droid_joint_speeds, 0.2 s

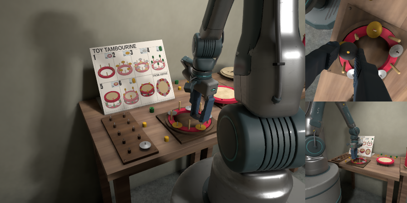R joints 10 12 139 5 27 60, 381 -52 75, 5 3 -100, 96 27 6, 34. Torso joints 45. Camera -230 273 491, 85 -23 -48, -27 -96 -1

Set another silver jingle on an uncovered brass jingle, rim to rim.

[0.17, 0.19, 0.05, 0.03, -0.22, -0.11, 0.66, 0.000]
